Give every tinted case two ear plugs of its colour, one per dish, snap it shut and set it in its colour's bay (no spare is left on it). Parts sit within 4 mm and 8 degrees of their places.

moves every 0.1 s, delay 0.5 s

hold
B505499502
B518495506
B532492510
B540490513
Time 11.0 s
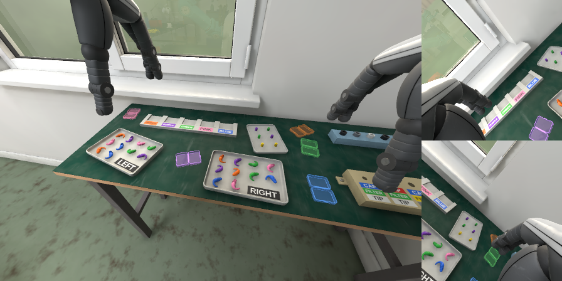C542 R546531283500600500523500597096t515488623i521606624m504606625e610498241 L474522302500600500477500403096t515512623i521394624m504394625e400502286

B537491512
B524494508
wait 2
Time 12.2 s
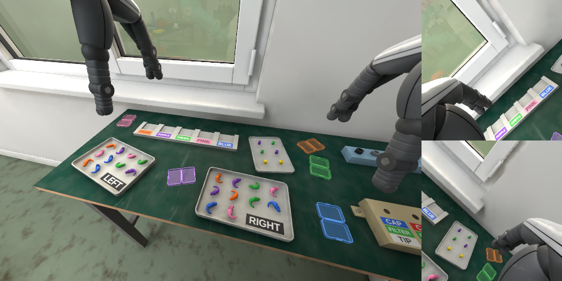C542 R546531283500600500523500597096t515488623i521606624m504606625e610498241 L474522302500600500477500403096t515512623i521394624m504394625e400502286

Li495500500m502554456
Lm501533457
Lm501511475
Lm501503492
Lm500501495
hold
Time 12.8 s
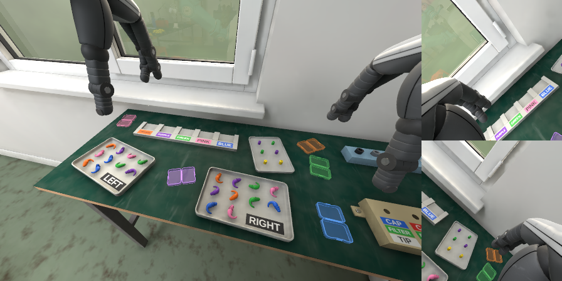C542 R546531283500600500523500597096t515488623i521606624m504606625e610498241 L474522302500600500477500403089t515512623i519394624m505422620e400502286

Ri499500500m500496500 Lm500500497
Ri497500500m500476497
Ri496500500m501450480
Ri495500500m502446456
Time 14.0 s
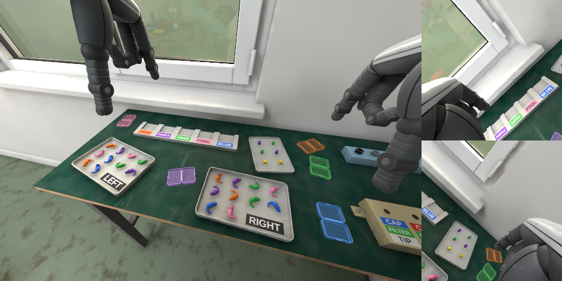C542 R546531283500600500523500597072t515488623i515605624m506545581e610498241 L474522302500600500477500403071t515512623i515396624m506456574e400502286

R494506502500496500500t500511501i500483501 L495508502500512500500t500489501i500512500
R490509504500494500500t500511501 L492513503500518500500t500488501i500508499
R487512505500493500500t500511500i500490500 L491516504500522500500t500487500i500505498
R486514505500493500500t500511500i500489500 L490517504500526500500t500488500i500506499
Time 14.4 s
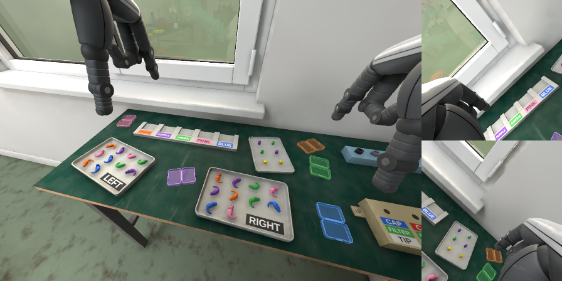C542 R546531283500600500523500597072t515488623i515605624m506544575e610498241 L474522302500600500477500403071t515512623i515396624m506456574e400502286

R485515505500492500500t500511500i500487500 L489519505500528500500t500487500i500511500
R484514506500491500500t500511500i500488500 L488520505500528500500t500488500i500513500
R485514506500491500500t500510500i500488500 L488520505500529500500t500489500i500512500
R485515505500491500500t500510500i500488500 L489519505500529500500t500491500i500512500e484520488
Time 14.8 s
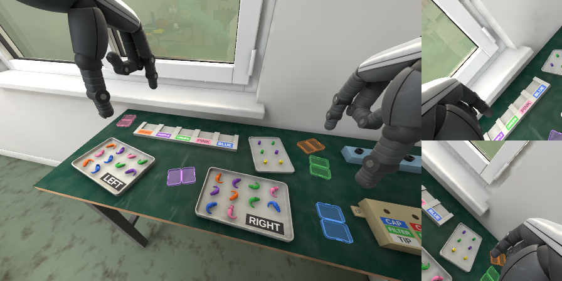C542 R543533284500600500518500598054t515498625i515589625m506544575e609499243 L472526303500600500461500408054t515502624i515410626m506456574e395507286

R485515506500491501500t500509500i500495500 L489519505500529500500t500491500i500511500
R485515506500492501500t500510500i500495500 L489519504500528500500t500491500i500504500
R485516506500492500500t500511500i500496500 L489520505500528500500t500499500i500502500
R484515505500491500500t500502499i500496499m500500499 L488520505500529500500t500498499i500505499m500500499
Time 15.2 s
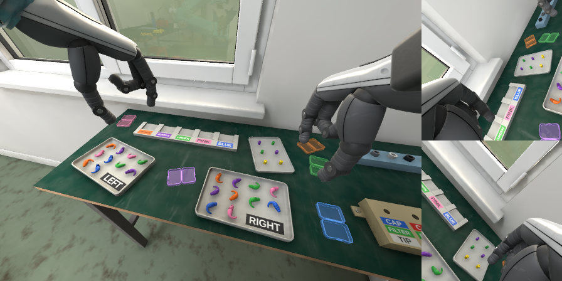C542 R538539286500600500508500600036t515509625i515577625m506544575e607501248 L468532305500600500432500427036t515489624i515418625m506456574e386520283

R484515505500491500500t500505498i501492498m500500497 L488520505500529500500t500499500i500502500m500500501
R485515506501492500500t500504500i500499500m500501500e494505509 L489520504500529500500m500500501
R485515506500492500500t500504500i500499500m500500501 L489520504501529500500t500495499i500503499m500500498
R485515505500491500500t500504499i500498499m500500498 L489520505501529500500t499500500i500499500m500499500
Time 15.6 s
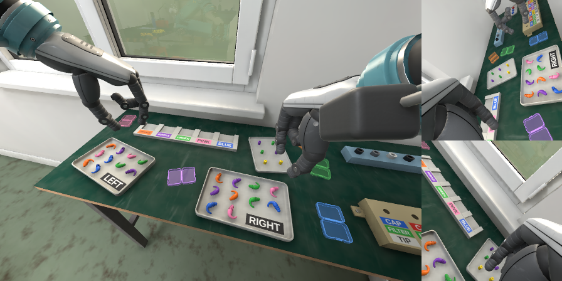C542 R530546289500600500493500600017t515522625i515566626m506543575e605505254 L462542307500600500406500466016t515476625i516433625m506457574e380528279

R485515505500491501500t500499500i500502500m500500501 L489520505500529501500t500497499i500503499m500500499e507505510
R485515506500492501500t500502500i500499500m500499500 L489520505500529501500t500500501i499499501m500500501e509503511
R485515506500492500500t500503500i500498500m500500498 L489520505501528500500t500499500i500501500
R485516505501491500500t500504499i500496499m500500497 L489520504501528500500t500495499i500504499m500500498
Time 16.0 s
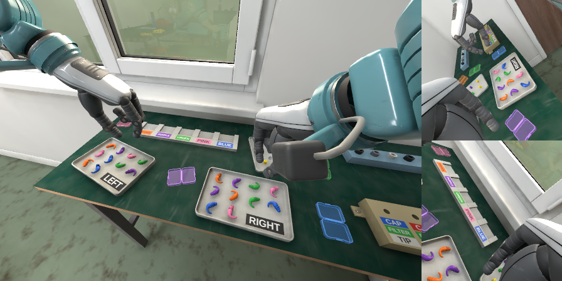C542 R524552291500600500482500598008t515528624i516559624m506544573e602508259 L458549309501600500400501503013t515474624i516435625m506457574e380533280

R485517505500491500500t499499501i499504501m500500502 L489521504500528501500t500499500i500499500m500500501
R486516506500492501500m500500502 L490520505500528501500t500501501m500500501
R485515505500492501500t500497501m500500502 L491519504500526500500
R486515505500492500500m500500501 L492517503500521500500t500501500
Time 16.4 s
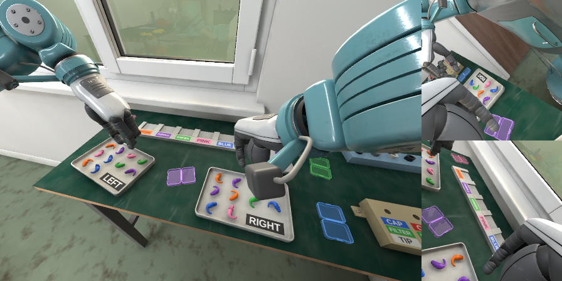C542 R517559294500600500468500595005t515531624i516560624m506544574e598512263 L452559311500600500413500549010t515471624i516437625m506456573e383536284

R487515505500493500500 L494513503500515500500
R491513503500495500500 L497508502501508500500
R494510502500496500500
R496506501
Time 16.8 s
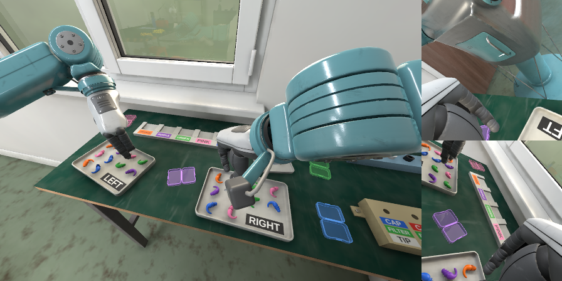C542 R511565296500600500458500591003t515533624i516559625m506543573e595517268 L448567313500600500436500577007t515469624i516437625m506457573e388540289

L500499500500500501500
hold
L500500500
R500502499 L499503499
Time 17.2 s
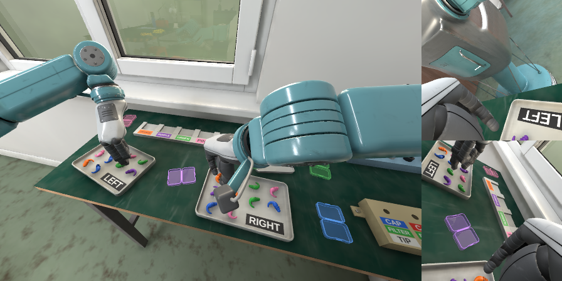C542 R506572298500600500448500585006t515531624i515562625m506543574e592521271 L445574314501600499460501592010t515471624i515435625m506457574e391542292

R499516497 L497517497e494503495
R497529495501501501500e497514505 L495530496500499500500e491507492
R497528496 L496529497e493508493
R499518498500500500500t500503500i500497500 L498518498t500498500i500502500
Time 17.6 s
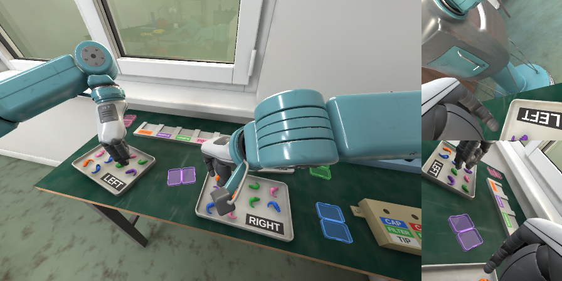C542 R504574299500600500446500584006t515531624i515562625m506543574e591523272 L445574314500600500461500592010t515471624i515435625m506457574e391542292

R500508499t500506500i501495500 L500508500t500495500i500504500
R500503500i501495500
Rt500505500i501495500 Lt500496500i500504500
Rt500500499 Lt500496500i500504500
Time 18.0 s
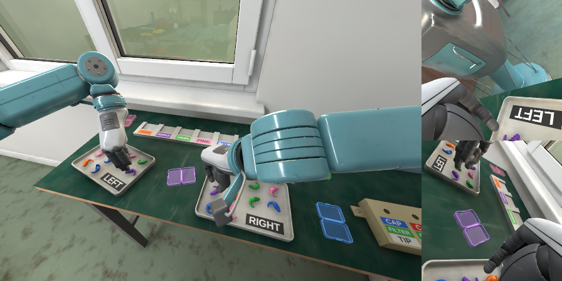C542 R504580297500600500446500584007t515531624i515562625m506543574e591525273 L444580313500600500461500592010t515471624i515435625m506457574e389543290

Rt500504499i500496499m500500499 Lt500496500i501504500
Rt501506498i501494498m500500497 Lt500496500i501505500
Ri501495498 Lt500501500i500501500
Rt501507498i501494498m500500497 Lt500497498i500504498m500500499
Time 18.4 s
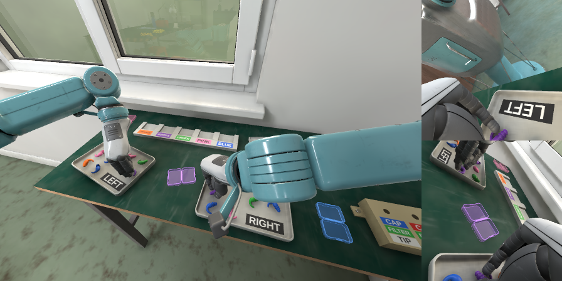C542 R503585297500600500446500584000t515536625i516558626m506543574e590528273 L444585313500600500460500592005t515467624i516438625m506457574e388545289

Rm500500497 Lt501495498i501505498m500500497
R500499500m500500497 Lt501493498
R500496500m500500497 L500496500m500500497
R499491501 L501490500t500495499i500505499m500500497
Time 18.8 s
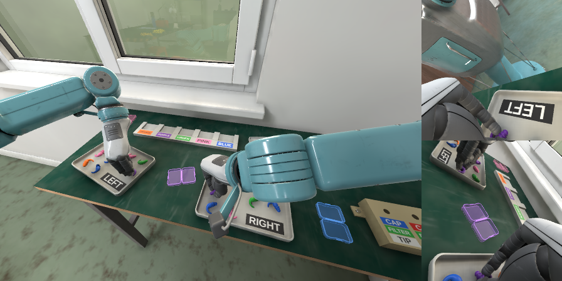C542 R503585297500600500446500584000t515537624i516556626m506544573e590528274 L444585313500600500460500592000t515464625i516442626m506457574e388545289

R497484501500502500500m500500497 L504481500500498500500m500500497
R493479502500504500500 L509476500500495500500m500500497
R483478505500510500500 L516482499500492500500
R474481508500515500500 L521493499500490500500t501494498i501505498m500500497
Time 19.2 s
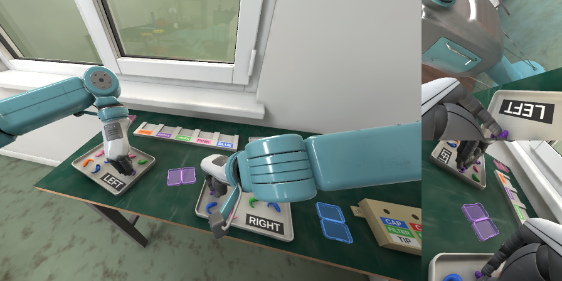C542 R503585297500600500446500584000t515537624i516556626m506544569e590528274 L444585313500600500460500592000t515463624i516443625m506456572e388545289

R467488509500519500500e452485511 L514499499
R464494510501521500500e446487509 L505500499500498499500
R463499510501521500500
R466502510501520500500
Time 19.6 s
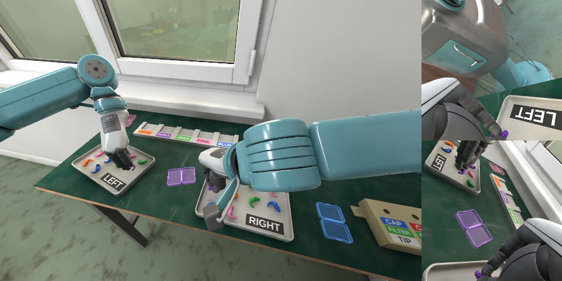C542 R502579297500600500449500586000t515537624i516556625m506544566e588525274 L446578313500600500457500590000t515463624i516443625m506456568e389543290

R473506508500516500500
R481508505500511500500
R490506503501506500500
hold
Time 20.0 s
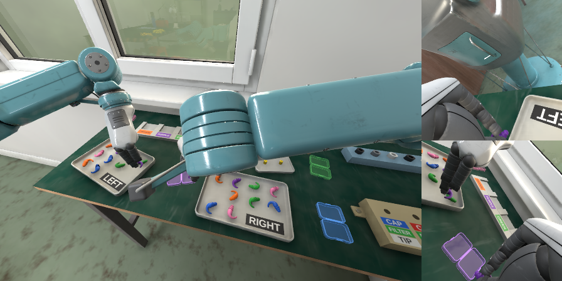C542 R491573300500600500469500595000t515537624i516556625m507544566e569518278 L451576312500600500449500586000t515462624i516444625m507456566e390543291

R500500500
hold
R500502500
R500512500499500501500
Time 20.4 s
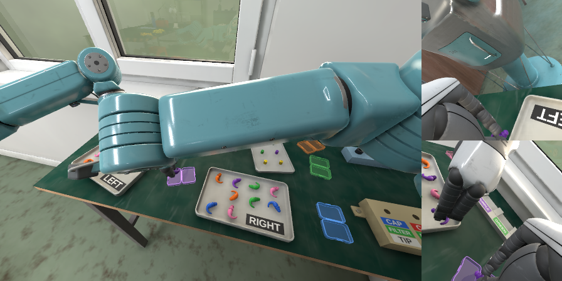C542 R478575304500600500496500600000t515538624i516556625m507544566e551519279 L451576312500600500449500586000t515462624i516443625m507456565e390543291

R499522499e500521505
R499520500e502526506
R500512500t500504499i500496499e502520504
R500505500t500501500i500499500e501507501
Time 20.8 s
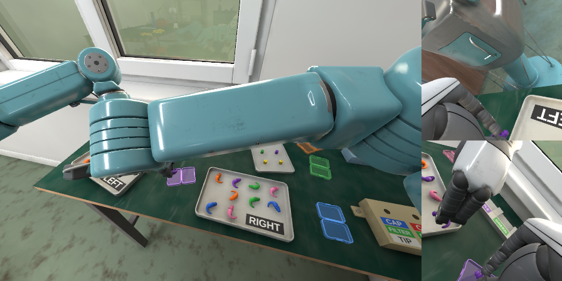C542 R476576305500600501499499600000t515538624i516556625m507544566e550520279 L451576312500600500449500586000t515462624i516443625m507456565e390543291

Rt500499500i500501500e500501500
Rt500499500i500501500
Rt500498500i500502500
Rt500498500i500503500
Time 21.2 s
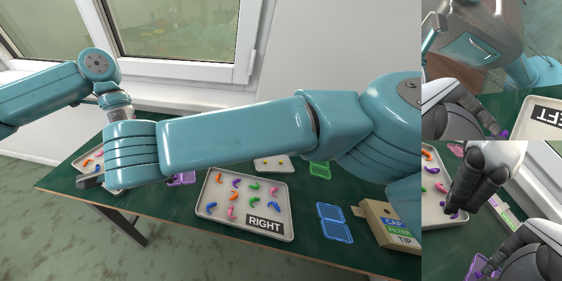C542 R476582304499600500499500600000t515538624i516556625m507544566e550527280 L451576312500600500449500586000t515462624i516444625m507456565e390543291

R500500500t501497500i500503500
Rt500498500i499503500m500500502
Rt500498500
Rm500498504
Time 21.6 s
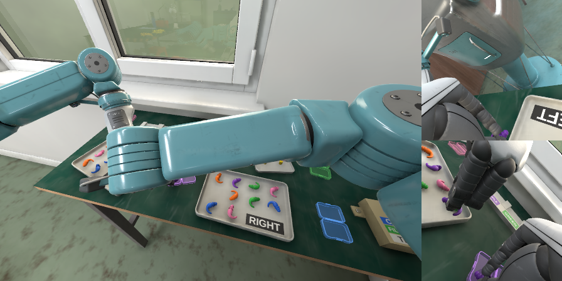C542 R476584305499600500499500600000t515536624i516557626m507544566e550529281 L451576312500600500449500586000t515462624i516444625m507456565e390543291

R500499500m500498504
R500494500m500499504
R501488500 L501499500500499500500
R505483501500499503500m500501502 L508497500500496500500
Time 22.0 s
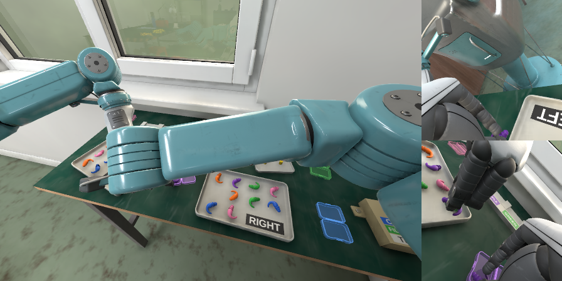C542 R476584305499600500499500600003t515534624i516560626m507544566e550529281 L451576312500600500449500586000t515462624i516444625m507456565e390543291

R510480503500498507500 L516494500500493500500
R519483505499497512500m500501502 L525494499500489500500e507495506
R526487507499496518500 L531497499500485500500e507495506
R531493509498495522500 L534499499500483500500
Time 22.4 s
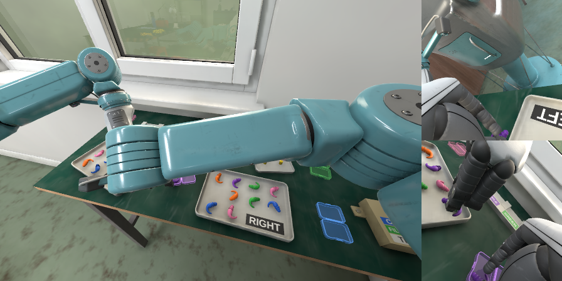C542 R476583305499600500499500600004t515532624i515561626m507542571e550528281 L451576312500600500449500586000t515462624i516444625m507456565e390543291

R533499511498495523500 L534501499499483500500
R533506510498495523500 L528504500500486500500
R531511509498495521500e556535475 L521506499500490500500
R524517507498497516500e539529478 L511504499
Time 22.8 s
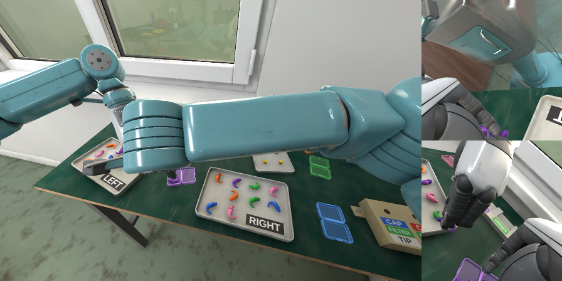C542 R480575306490599500496500600005t515532624i515561626m507543573e560527281 L458574312500600500441500581000t516462624i516444625m507456565e392542293

R515518504498498510500
R506513502499499505500 L499500500500500499500
hold
L500500500
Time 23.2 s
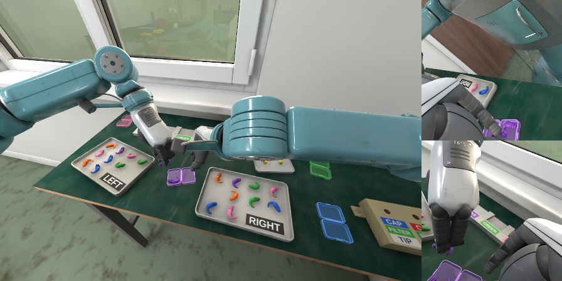C542 R492574310458590495489500599005t515532624i515561626m507543574e588540276 L471575312499600500424500565000t516462624i516444625m507456565e396541296

hold
L500502500
L500512500
L500523500
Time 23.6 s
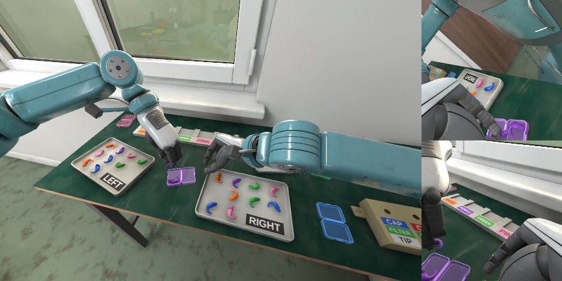C542 R499580312443582492485500599005t515532624i515561626m507543574e600549268 L474576311500600500421500561000t516462624i516444625m507456565e397542296

L500521500
L500512500t501497499i501504499
L500505500t500499500i500501500
Lt500501500i500499500
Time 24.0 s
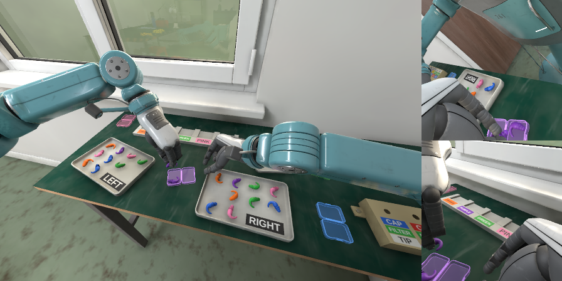C542 R499580312443582492486500599005t515532624i515561626m507543574e600549268 L474576311500600500421500561000t516462624i516444625m507456565e397542296

Lt500501500i500499500
Lt500502500i500498500
Lt500502500i499497500
hold
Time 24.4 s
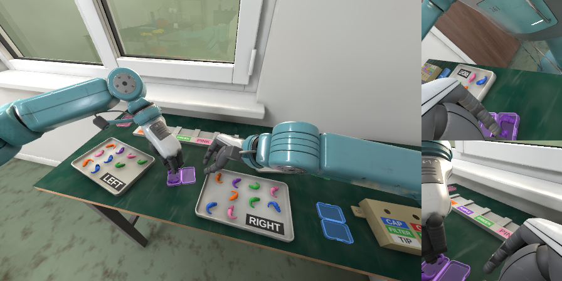C542 R499580312443582492486500599005t515532624i515561626m507543574e600549268 L474583311500600500421500561000t516462624i516443625m507456565e396545296

Lt500502500m500501503
L500499500t500502500i500499500m500500505
L500494500i500499500
L500488500501501500500t500503500i500497500m500499504e501492501
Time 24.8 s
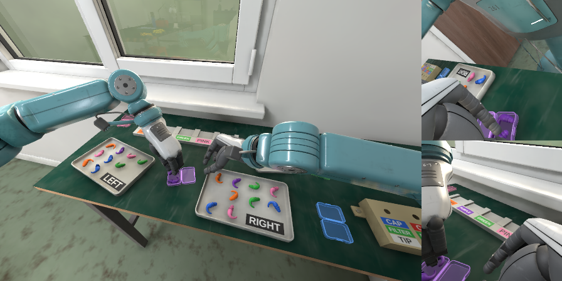C542 R499580312443582492486500599005t515532624i515561626m507543574e599549268 L474584311500600500421500561000t515464624i516442625m507456565e396545296

L499485499503503499500t500508500i500492500e498491499
L497484498505506496500t500513500i500487500m500500502e496493497
L495487497507511493500t500517500i499484500m500500502
L494490496510514490500t500517500i499484500
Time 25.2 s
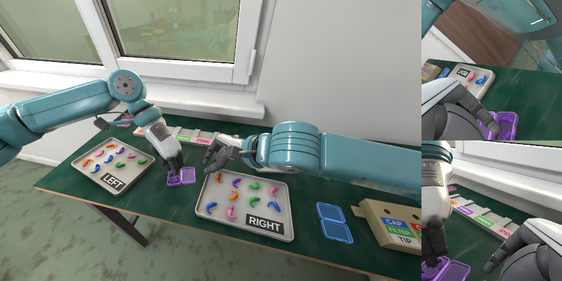C542 R499580312443582492486500599005t515532624i515561626m507543574e599549268 L474584311500600500421500561003t515466624i516439625m507457568e396545296

L493493496511516488500m500500502
L492496496511518486500i500495500
L492499496510519485500
L492500496509518484500
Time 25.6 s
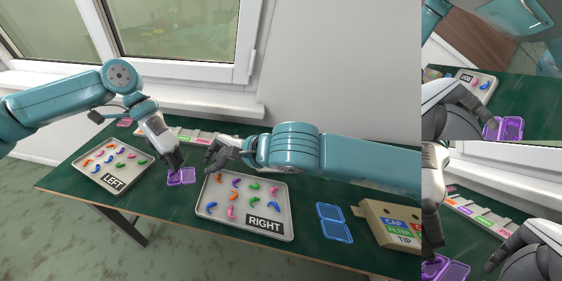C542 R499580312443582492486500599005t515532624i515561626m507543574e599550269 L474578311503600504424500565015t515474624i516431625m507456572e395543295

L492501496508518484500
L492503497507518484500
L492505498506518484500
L493507498505517484500
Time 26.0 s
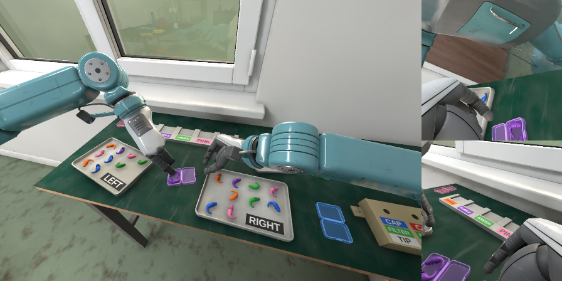C542 R499580312443582492486500599005t515532624i515561626m507543574e600550269 L472575310523596516441500581039t515490624i515416625m507456574e390544291

L494509499503513487500e495504494
L496509499502509490500
L498506500501505495500
hold
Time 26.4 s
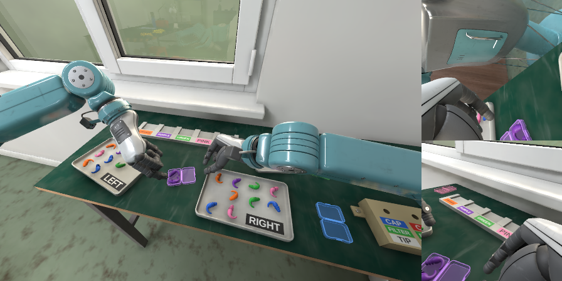C542 R499580312443582492486500599005t515532624i515561626m507543574e600550269 L469575309549585518465501594040t515491624i515416626m507456574e384547285

hold
hold
R498507500 L509510501500501500500
R496513500 L517520501
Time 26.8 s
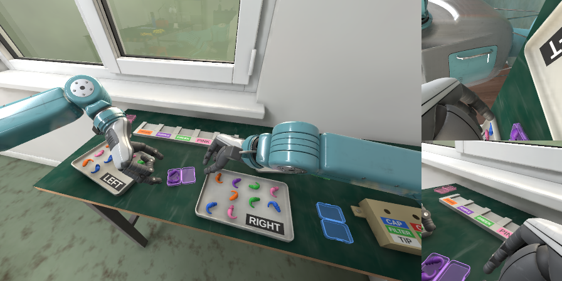C542 R499580312443582492486500599005t515532624i515561626m507543574e600549268 L467577307568573510484501599040t515491624i515416626m507456574e382549282

R495514500 L516522502
R495510499 L510516501
R497507499 L505508501
Rt498499500
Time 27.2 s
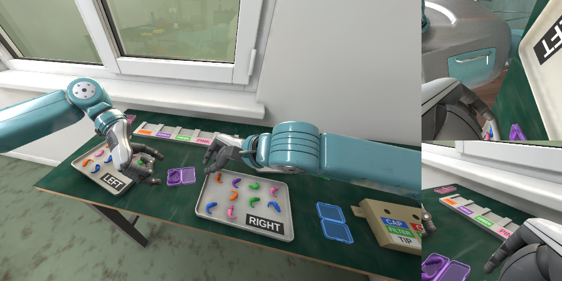C542 R499580312443582492486500599005t515532624i515561626m507543574e600549269 L468578308569572509486501599040t515491624i515416626m507456574e382549282

Rt497498500
Lt500495500i500502500
Rt496497500 L500500500t500493500i500504500
Li500504500
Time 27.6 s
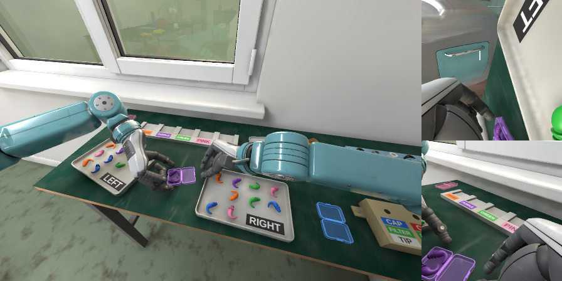C542 R497585311443582492486500599004t517533624i515561626m507543574e598553269 L474586308569572508487501599040t515491624i515416626m507456574e386553285

Rt495497501 Lt500496500i500505500
Lt500497500i500505500
Rt495497501 Lt500497500i500505500
Rt495497500 Lt500499500i500502500
Rt494497500 Lt501495499i501505499m500500497
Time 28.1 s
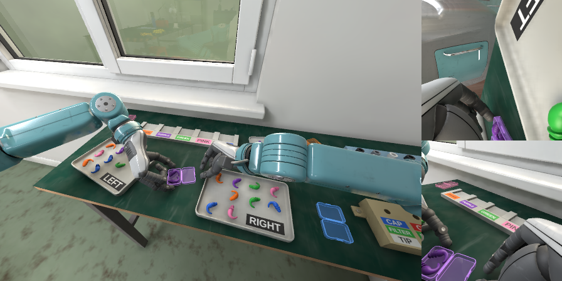C542 R496585311443582492486500599004t517533624i515561626m507543574e598553269 L474587308569572509487501599034t515486624i515418626m507456574e386554285

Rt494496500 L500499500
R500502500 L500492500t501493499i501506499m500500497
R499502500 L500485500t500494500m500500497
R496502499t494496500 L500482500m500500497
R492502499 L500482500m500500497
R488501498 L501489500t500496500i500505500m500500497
